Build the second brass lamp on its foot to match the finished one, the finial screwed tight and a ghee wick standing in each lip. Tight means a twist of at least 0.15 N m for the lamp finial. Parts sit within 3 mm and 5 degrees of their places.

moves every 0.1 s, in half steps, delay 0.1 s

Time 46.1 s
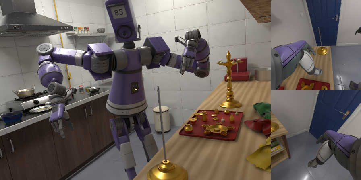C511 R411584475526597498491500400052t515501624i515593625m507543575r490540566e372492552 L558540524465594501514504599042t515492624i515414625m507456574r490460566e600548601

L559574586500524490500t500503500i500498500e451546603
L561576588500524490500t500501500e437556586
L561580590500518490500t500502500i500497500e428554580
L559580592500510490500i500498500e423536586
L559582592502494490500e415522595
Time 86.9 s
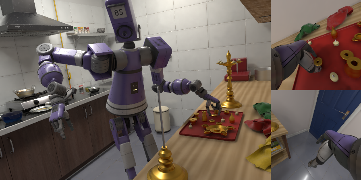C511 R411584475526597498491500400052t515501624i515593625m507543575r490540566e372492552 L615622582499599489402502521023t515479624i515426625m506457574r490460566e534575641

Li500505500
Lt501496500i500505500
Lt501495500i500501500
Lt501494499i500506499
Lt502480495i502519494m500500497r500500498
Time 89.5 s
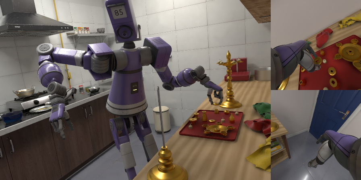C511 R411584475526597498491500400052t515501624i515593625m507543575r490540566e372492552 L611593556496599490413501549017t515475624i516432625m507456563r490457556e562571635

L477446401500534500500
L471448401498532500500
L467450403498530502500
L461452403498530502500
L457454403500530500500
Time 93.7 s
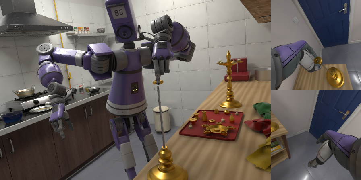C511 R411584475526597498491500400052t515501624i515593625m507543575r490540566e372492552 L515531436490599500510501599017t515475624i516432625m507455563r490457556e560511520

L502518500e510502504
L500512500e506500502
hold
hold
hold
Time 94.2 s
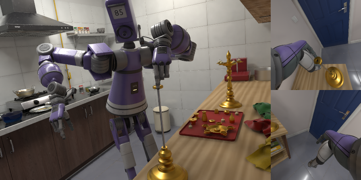C511 R411584475526597498491500400052t515501624i515593625m507543575r490540566e372492552 L516534436490599500510501599017t515475624i516432625m507455563r490457556e562511520

hold
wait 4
L500516498
L500536498500500502500
L502564500502500510500
L504588500502500516500
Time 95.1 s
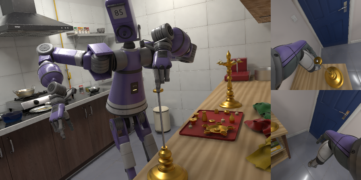C511 R411584475526597498491500400052t515501624i515593625m507543575r490540566e372492552 L516541436487599500510501599017t515475624i516432625m507455563r490457556e563516521

L504602498501500518500
L502606500502500514500
L502610500500500508500
L500610500500500504500e500556516
L498606500e494548514
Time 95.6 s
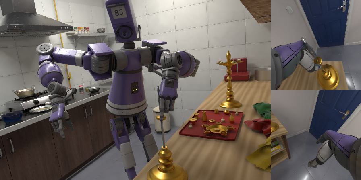C511 R411584475526597498491500400052t515501624i515593625m507543575r490540566e372492552 L516566436477597501510501599017t515476624i516432625m507455563r490457556e565532524

L500604500e490546512
L498590500
L498570500
L500544500
L500532500t503472491i503527490
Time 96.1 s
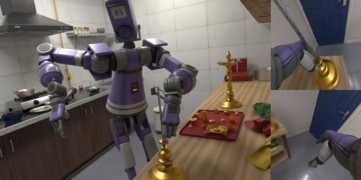C511 R411584475526597498491500400052t515501624i515593625m507543575r490540566e372492552 L516589436476597501510501600017t515476624i516432625m507455563r490457556e563543527

L500518500t501490498i501510498
Lt500501500i501500500
Lt500501500i501499500
Lt500501500i501498500
Lt500502500i500498500
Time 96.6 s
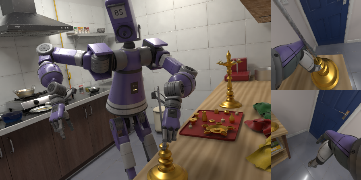C511 R411584475526597498491500400052t515501624i515593625m507543575r490540566e372492552 L516592436476597501510501600022t516479625i517429626m507455563r490457556e562545527

Lt500506500i500495500m500501502r500501502
Lt500508500i499492500m500501505r500501505
Lt500505500i499494500m500500506r500501505
Li499498500m500500506r500501505
Lt499499500m500500506r500501505
Lt500499500m500501505r500501504
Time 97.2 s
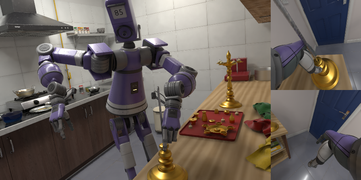C511 R411584475526597498491500400052t515501624i515593625m507543575r490540566e372492552 L516592436476597501510501600031t515485624i515423626m507456571r490458563e562545527

Lr500501503
Lr500501502
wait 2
L498500500e490516504
Le480532507
Le472540509
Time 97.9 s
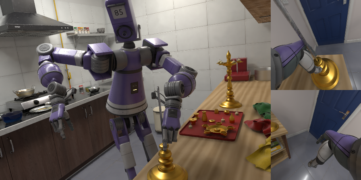C511 R411584475526597498491500400052t515501624i515593625m507543575r490540566e372492552 L516592436476597501510501600029t515484624i515423626m507456574r490460566e561546528

Le470538509
L500500500e466536507
Le464534507
Le464530507
hold
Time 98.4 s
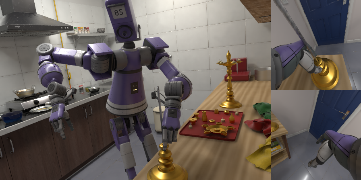C511 R411584475526597498491500400052t515501624i515593625m507543575r490540566e372492552 L516592436476597501510501600029t515484624i515423626m507456574r490460566e553555530

hold
hold
L516494498
L536486497e532482499
L560472504e562470504
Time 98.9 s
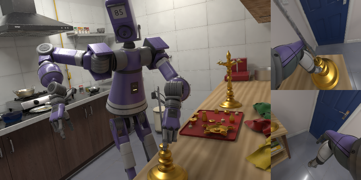C511 R411584475526597498491500400052t515501624i515593625m507543575r490540566e372492552 L518591436476597501510501600029t515484624i515423626m507456574r490460566e553556530

L573460520500498500500e573476518
L560448556500490502500
L539438589498484502500
L523436609498480502500
L519432615500480502500t500499500
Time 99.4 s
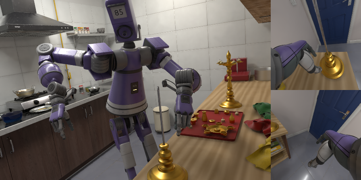C511 R411584475526597498491500400052t515501624i515593625m507543575r490540566e372492552 L532579449476597497502503600029t515484624i515423626m507456574r490460566e572557542

L523428615502480504500
L529426609502480504500i500501500
L539422597500482504500
L551414592500484506500
L566408578500490512500t500499500
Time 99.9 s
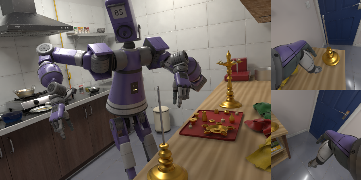C511 R411584475526597498491500400052t515501624i515593625m507543575r490540566e372492552 L540559476474596491484505599028t515483625i515424626m507456574r490460566e585557556

L576406564500498516500
L582406551499502518500
L589404541497502518500
L595412541497500518500
L598422551497500520500
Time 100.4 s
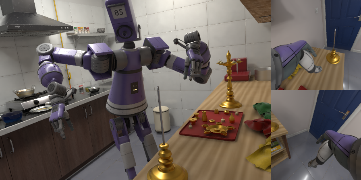C511 R411584475526597498491500400052t515501624i515593625m507543575r490540566e372492552 L558537490463592489481504598027t515482625i515424626m507456574r490460566e595549565

L598452571497496518500
L589490587498490514500
L571532598500482508500
L551564600502474500500e486544632
L531586593504474496500e462560623
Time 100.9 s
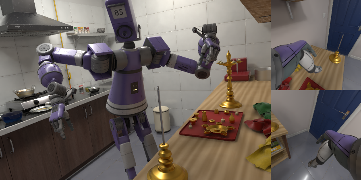C511 R411584475526597498491500400052t515501624i515593625m507543575r490540566e372492552 L582531512452586482471504596027t515482625i515424626m507456574r490460566e600550594

L519596589504478496500e439572610
L517604591506478496500e415580599
L517606589506478496500e397582587
L515604589504480498500e386574579
L515604589504480498500e376564572
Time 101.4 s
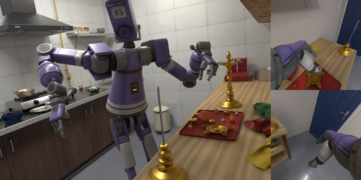C511 R411584475526597498491500400052t515501624i515593625m507543575r490540566e372492552 L588556535459588475452503588027t515482625i515424626m507456574r490460566e577570619

L515606591504478496500
L515606591506478496500
L515606591506478496500
L515602587504480496500
L516594581504480498500
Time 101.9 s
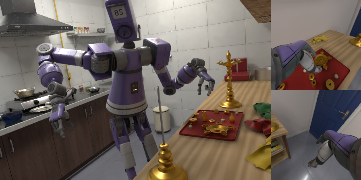C511 R411584475526597498491500400052t515501624i515593625m507543575r490540566e372492552 L593583558467589470436502577027t515482625i515424626m507456574r490460566e543579633

L514582570504482498500
L508562552504488498500
L505542534502492498500e467484523
L503520518e487484524
L502510508
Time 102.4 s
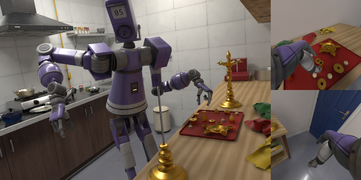C511 R411584475526597498491500400052t515501624i515593625m507543575r490540566e372492552 L596599572472590468427502569027t515482625i515424626m507456574r490460566e530576639

L500504502500498500500
hold
hold
hold
hold
L498506488
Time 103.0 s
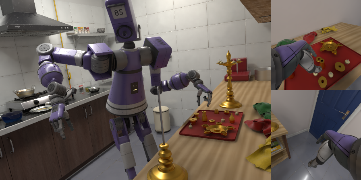C511 R411584475526597498491500400052t515501624i515593625m507543575r490540566e372492552 L596600573472590468427502568027t515482625i515424626m507456574r490460566e530577639

L497516478
L493528468e502502496
L493540466e504496504
L495548478e500498502
L498548492t500497500i500504500
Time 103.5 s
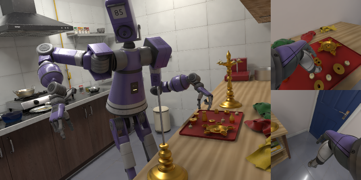C511 R411584475526597498491500400052t515501624i515593625m507543575r490540566e372492552 L595607566472590468427502568027t515482625i515424626m507456574r490460566e530577638

L500542498t500495500i500506500e496498504
L500532500e506488516
L500520502t500495500i500506500e506488514
Lt500496500i500506500
Lt500496500i500506500
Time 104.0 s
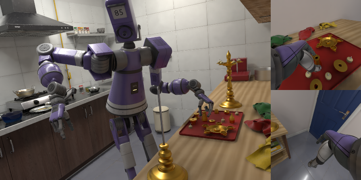C511 R411584475526597498491500400052t515501624i515593625m507543575r490540566e372492553 L595615566472590468427502568018t516477625i515431626m507456574r490460566e530576640

Lt500495500i500506500
Lt499495500i500506500
L500500500t500495500i500502500
Lt501487496i502514495m500500499r500500499
Lt502474491i505527489m500500497r500500497
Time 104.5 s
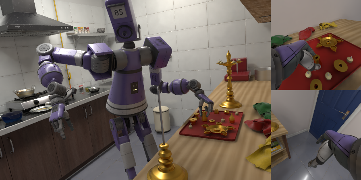C511 R411584475526597498491500400052t515501624i515593625m507543575r490540566e372492552 L595615566472590468427502568012t515473625i515436626m507456574r490460566e530576640

Lt504465484i507536481
Li507534482m500500497r500500497
Lt503464484i507535482m500500497r500500497
Lm500500497
Lm500500497r500500497
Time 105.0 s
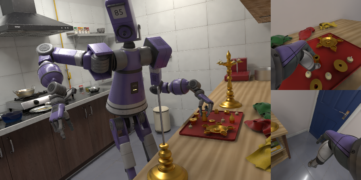C511 R411584475526597498491500400052t515501624i515593625m507543575r490540566e372492552 L595615566472590468427502568009t516471624i515438625m507456570r490460562e530576640

hold
Lt504465484m500500497r500499497
hold
L500498500
L500484500m500500497r500499498
L500466498
